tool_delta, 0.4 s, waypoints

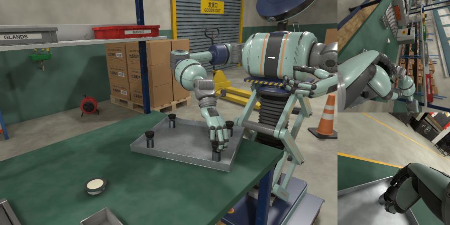R 160 392 747, 0 100 0, 22 0 -98, 46, tips 15 16 124, 24 77 125, 6 77 125, -10 40 66. L 394 148 744, -68 -26 69, 70 -51 49, 43, tips 15 -18 124, 24 -76 126, 6 -76 126, -10 -40 66. Camera 459, -1 33 94, 100 4 0

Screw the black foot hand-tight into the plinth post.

R500500500500499440499t500500500i500500500m500500500r500500500 L500500500t500500500i500500500m500499500r500500500
